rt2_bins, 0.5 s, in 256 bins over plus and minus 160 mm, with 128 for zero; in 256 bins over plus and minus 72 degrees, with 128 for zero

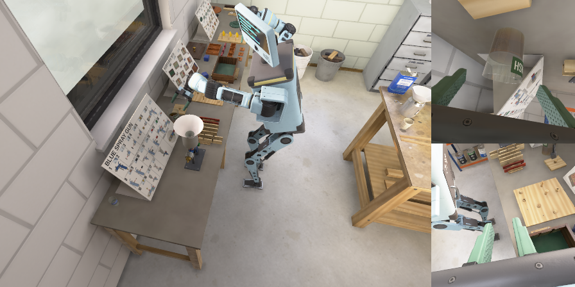R 262 -410 1165, 9 73 -68, 99 -11 1, 30. L 647 94 920, 40 69 -60, -87 50 0, 110. Base. Camera 152 1244 2079, 12 -60 -79, -98 -20 1

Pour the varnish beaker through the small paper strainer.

0 128 128 128 128 128 128 186 130 132 122 128 128 128 0 128 128 128
